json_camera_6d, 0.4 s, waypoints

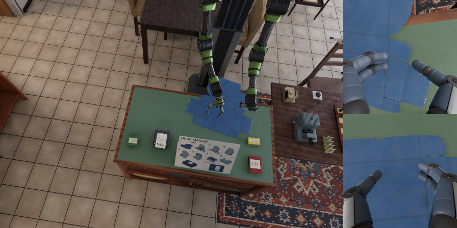R 343 0 1947, -29 80 52, -93 -37 5, 76, tips 0 -47 146, 12 46 147, -12 46 147. L 608 -52 1961, -17 11 98, 92 38 11, 44, tips 0 31 129, 12 -30 131, -12 -30 131. Base. Camera 1797, 5 -42 -90
{"right": {"position": [0.343, 0.000, 1.947], "rotation": [-0.229, 0.465, -0.855, -0.928, -0.370, 0.047], "gripper": 0.076, "thumb": [0.000, -0.047, 0.146], "index": [0.012, 0.046, 0.147], "middle": [-0.012, 0.046, 0.147]}, "left": {"position": [0.608, -0.052, 1.961], "rotation": [0.357, -0.920, 0.163, 0.919, 0.377, 0.114], "gripper": 0.044, "thumb": [0.000, 0.031, 0.129], "index": [0.012, -0.030, 0.131], "middle": [-0.012, -0.030, 0.131]}, "base": [0.000, 0.000, 0.000]}

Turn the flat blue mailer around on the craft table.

{"right": {"position": [0.342, 0.017, 1.983], "rotation": [-0.230, 0.465, -0.855, -0.928, -0.370, 0.048], "gripper": 0.076, "thumb": [0.000, -0.047, 0.146], "index": [0.012, 0.046, 0.147], "middle": [-0.012, 0.046, 0.147]}, "left": {"position": [0.608, -0.051, 1.961], "rotation": [0.357, -0.920, 0.162, 0.919, 0.377, 0.115], "gripper": 0.044, "thumb": [0.000, 0.032, 0.129], "index": [0.012, -0.030, 0.130], "middle": [-0.012, -0.030, 0.130]}, "base": [0.000, 0.000, 0.000]}
